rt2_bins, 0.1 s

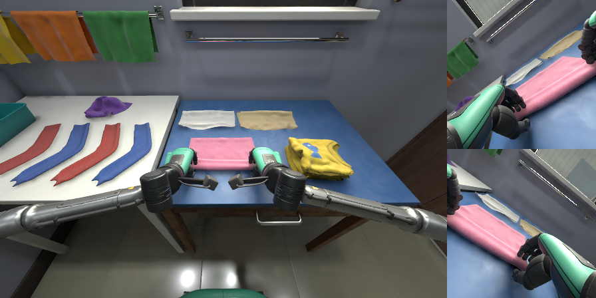R 511 -99 780, 34 8 -94, 94 0 34, 27, tips 15 26 124, 21 68 125, 4 69 126, -13 70 122, -27 72 110. L 509 101 779, 34 -7 -94, -94 0 -34, 23, tips 15 -29 124, 21 -67 125, 4 -68 125, -12 -70 122, -28 -71 109. Base. Head 0 33. Camera 188 0 1205, 69 0 -72, 0 -100 0

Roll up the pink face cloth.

0 128 128 127 128 127 128 178 128 128 128 128 128 128 128 128 128 128 128 128 128 128 128 128 128 127 128 127 128 178 128 128 128 128 128 128 128 128 128 128 128 128 128 128 128 128 128 128 128 128
